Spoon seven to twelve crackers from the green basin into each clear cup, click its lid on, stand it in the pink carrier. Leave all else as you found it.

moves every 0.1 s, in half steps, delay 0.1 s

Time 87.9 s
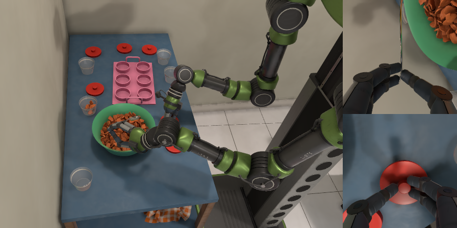C548 R527757470500600500550500587014t500490646i512521647m488521647e622713480 L472720422416522550498590456000t500508644i512495646m488495646e601708380

Rt500524484i500476490m500476490
Rt500527483i500476490m500476490
hold
hold
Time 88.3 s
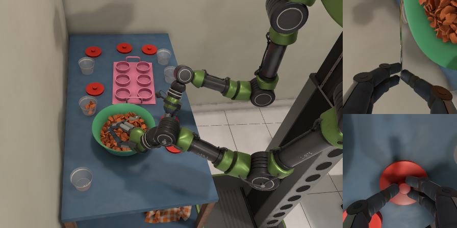C548 R527758470500600500550500587010t500491644i512518646m488518646e622713480 L472720422416522550498590456000t500508644i512495646m488495646e601708380

R502478499
R497454503500502500500
R477430514502508499500
R452420529508516500500
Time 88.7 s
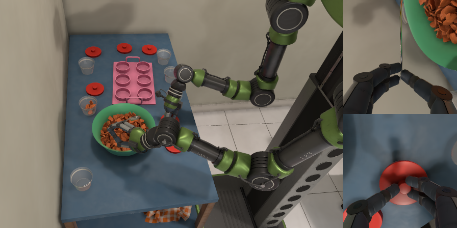C548 R527755471500600500550500587009t500491644i512518646m488519646e621713480 L472720422416522550498590456000t500508644i512495646m488495646e601708380

R420426552514526498500
R396440568516534498500
R379458581516538500500
R369470584515538500500t500525485i500477490m500477490
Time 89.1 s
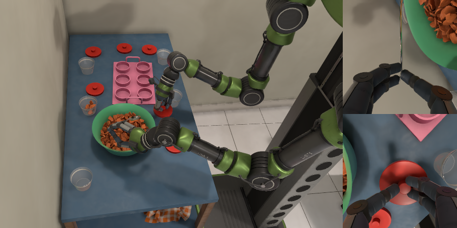C548 R516743478501600506561494579009t500491644i512518646m488519646e608713481 L472720422416522550498590456000t500508644i512495646m488495646e601708380

R363478577509536502500
R358482566503536503500
R352484551497534505500
R347486538491534506500
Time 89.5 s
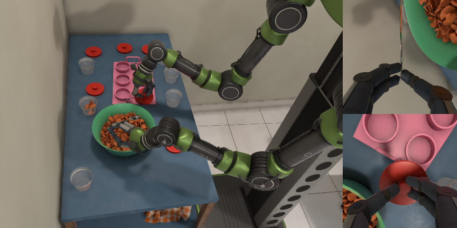C548 R493739491503599511576490564009t500491644i512518646m488518646e586710485 L472720422416522550498590456000t500508644i512495646m488495646e601708380

R343488524486532508500
R342488514482532511500
R353490507482530511500
R369490503482526511500
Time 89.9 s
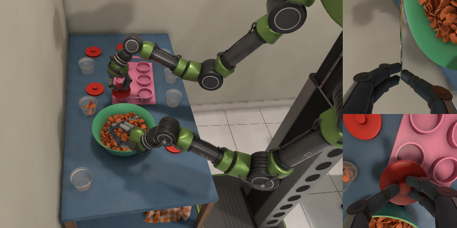C548 R466737496502600504587496548009t500491644i512518646m488518646e564700489 L472720422416522550498590456000t500508644i512495646m488495646e601708380

R397494500486522510500
R425494499490516509500
R458498497
hold
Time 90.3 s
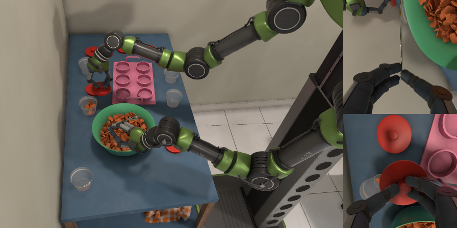C548 R447736496498600495593504536009t500491644i512518646m488518646e550689491 L472720422416522550498590456000t500508644i512495646m488495646e601709380

R497498497
hold
Rt500524486i500476490
hold
R498498492498500501500
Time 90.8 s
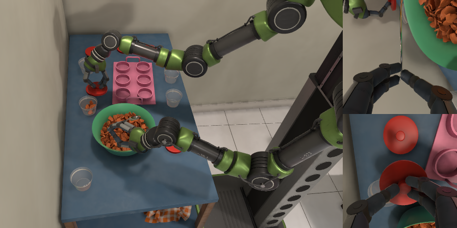C548 R444736496496600494594506534009t500491644i512518646m488518646e548688491 L472720422416522550498590456000t500508644i512495646m488495646e602709380

R491498480495500503500
R480500464491500506500
R473504451488500509500
R469510446487500507500
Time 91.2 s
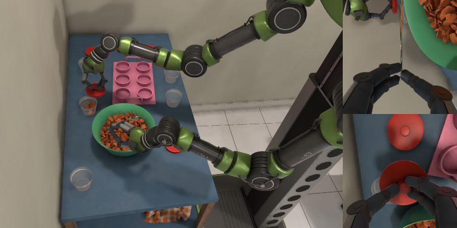C548 R442736492494599491594509534009t500491644i512517646m488518646e547688491 L472720422416522550498590456000t500508644i512495646m488495646e601709380

R470514448491500506500
R477516460
R488518476497500503500
R497518490
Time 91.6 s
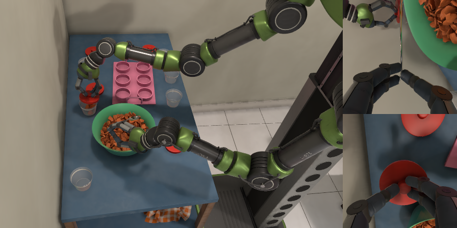C548 R437739484491599486593513534009t500491644i512517646m488518646e545685489 L472720422416522550498590456000t500508644i512495646m488495646e601709380

R501512496
R501504496
R497500490
R494498485
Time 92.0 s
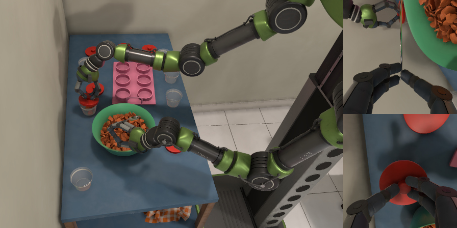C548 R436741483491598485593514533009t500491644i512517646m488518646e544685488 L472720422416522550498590456000t500508644i512495646m488495646e601709380

R492498484
R494498485504500499500
R497500488509500496500
R497502490513500493500
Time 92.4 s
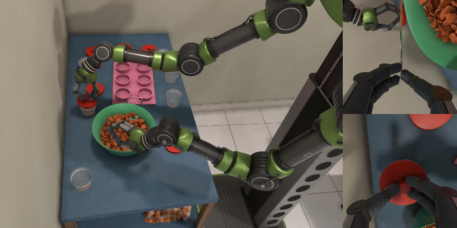C548 R434742481491599486593513534009t500491644i512517646m488518646e542683487 L472720422416522550498590456000t500508644i512495646m488495646e602709380

R498504492516500490500
R498508492518500489500
R500512494518500489500
R500514494514500492500
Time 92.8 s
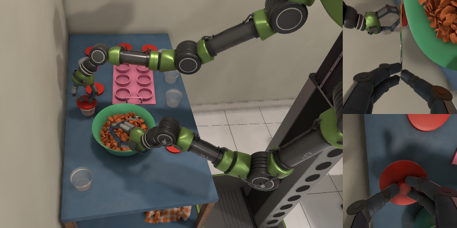C548 R434743480498600496594503534009t500491644i512517646m488518646e538678484 L472720422416522550498590456000t500508644i512495646m488495646e601709380

R503518497
R504522499
R504528499
R506532498
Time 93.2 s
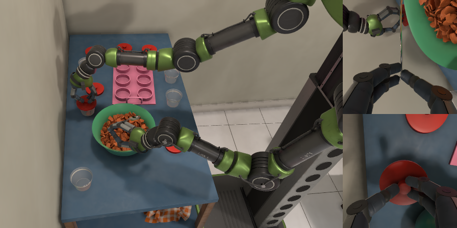C548 R433744480499600500594500534009t500491644i512517645m488518645e536675483 L472720422416522550498590456000t500508644i512495646m488495646e601708380

R506536498t500526484i500478491m500478491
R506538500
R506538500
hold
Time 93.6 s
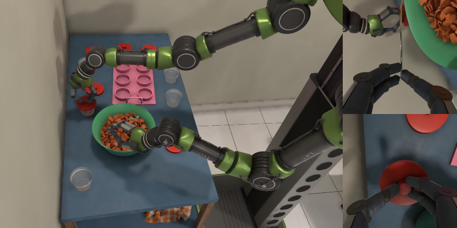C548 R433744480499600501594500534010t500492643i512518645m488519645e535673483 L473720422416522550497590456000t500508644i512495646m488495646e601708380

hold
R504518501
R502500499
R502486499
R502472499
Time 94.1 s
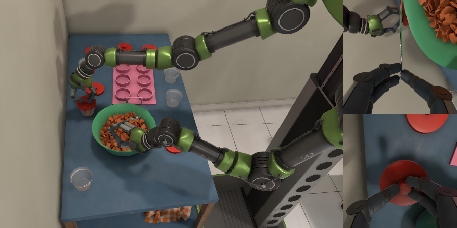C548 R433744480500600500594500534009t500492643i512518645m488519645e534673483 L472720422416522550498590456000t500508644i512495646m488495646e601708380

R504446501
R513424503
R539414517501496502500
R573422533500492500500
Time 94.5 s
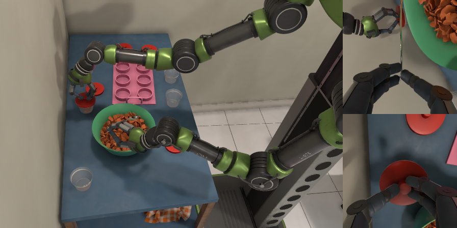C548 R433737480500600500594500534009t500492643i512518646m488519645e537677483 L472720422416522550498590456000t500508644i512495646m488495646e601709380

R609438552500490500500
R634456564500488500500
R651472570500488500500
R659484572499488498500
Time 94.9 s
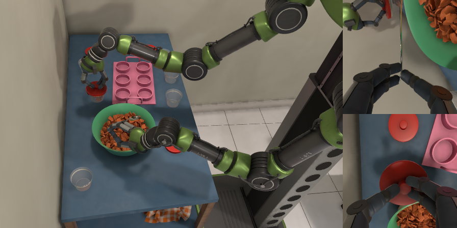C548 R448726488499600500592501539009t500492643i512518646m488519645e549690487 L472720422416522550498590456000t500508644i512495646m488495646e602709380

R661494572499488498500
R659504570501488496500
R649514565501488496500
R635520558499490496500
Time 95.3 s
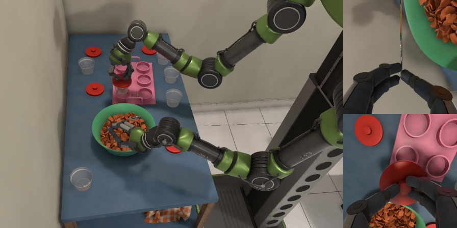C548 R477725502499600500589501546009t500492643i512518646m488519645e573704491 L472720422416522550498590456000t500508644i512495646m488495646e601709380

R609520544499492498500
R581516533
R548510517
hold
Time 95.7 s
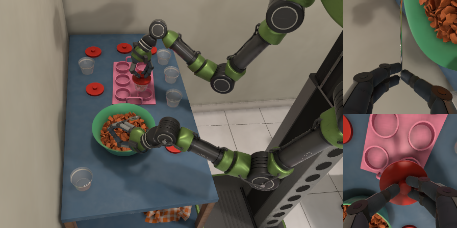C548 R494728509499600500587501550009t500492643i512518646m488519645e584709491 L472720422416522550498590456000t500508644i512495646m488495646e601708380

hold
R502498499
hold
R502498499
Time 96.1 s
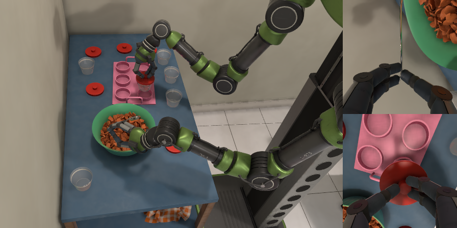C548 R496729510500600500587500550009t500492643i512518646m488519645e585709491 L472720422416522550498590456000t500508644i512495646m488495646e601708380

R504510501
R506528500t500524485i500476490
R509548502
R506558500
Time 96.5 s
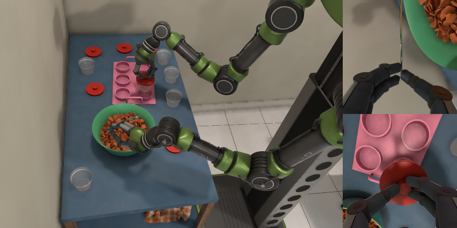C548 R496731510500600500587500550009t500492643i512518646m488519645e586709491 L472720422416522550498590456000t500508644i512495646m488495646e601708380

R506556500
R504548499
R502534499t500513494i500488496m500488496
Rt500501500i500499500m500499500
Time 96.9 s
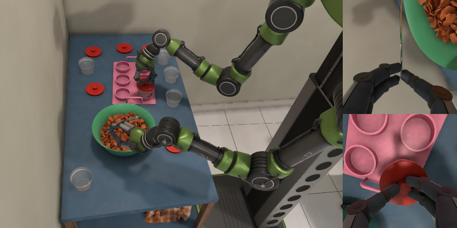C548 R497741511500600500587500550009t500492643i512518646m488519645e589710490 L472720422416522550498590456000t500508644i512495646m488495646e601708380

R501504498t500498500i500501500m500501500
Rt500498500i500503500m500503500
Rt500497500i500504500m500504500
Rt500488500i500509500m500508500
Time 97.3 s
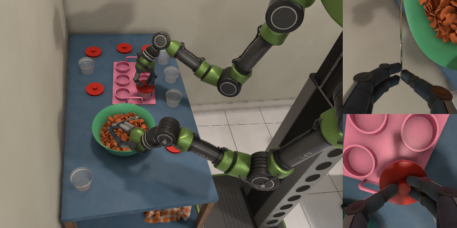C548 R497742511500600500587500550015t500489644i512520646m488521646e590710489 L472720422416522550498590456000t500508644i512495646m488495646e601708380

Rt500484501i500510501m500508501
Rt500485501i500510501m500508501
Rt500493501i500508501m500506501
Rt500497501i500506500m500505500
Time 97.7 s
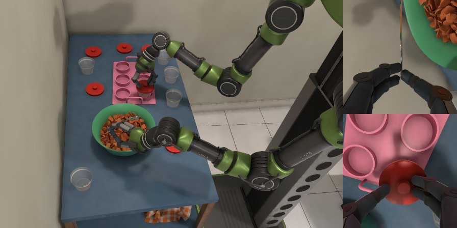C548 R497742511500600500587500550037t500474645i512529646m488528646e590710489 L472720422416522550498590456000t500508644i512495646m488495646e601708380

Rt500501500i500499500m500499500
Rt500508498i500492499m500492499
Rt500517495i500484497m500485497 Li500522487m500525484
Rt500522492i500480495m500481495
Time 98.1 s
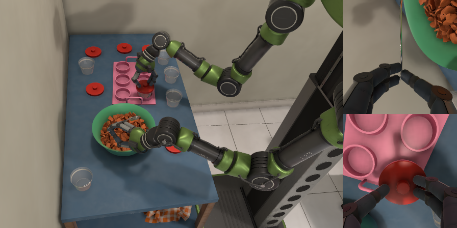C548 R497742511500600500587500550028t500480643i512525646m488524646e590710489 L472720422416522550498590456000t500508644i512495646m488495646e601708380

Rt500494502i500501501m500501501
Rt500486505
Rt500482505i500510503m500509503
Rt500492502i500505501
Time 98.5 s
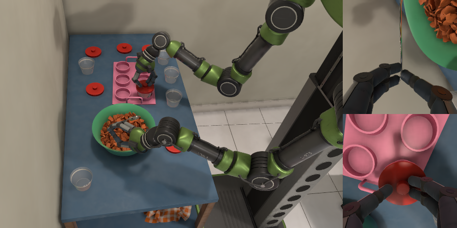C548 R497742511500600500587500550028t500477645i512523646m488523646e590710489 L472720422416522550498590456000t500508644i512495646m488495646e601708380

Rt500496501i500503501
R502496499t500498500 L503498495
R502478499i500500501m500502500 L511496479502496499500
R501454496501496502500t500494500i500504500m500506500 L521492453504494501500
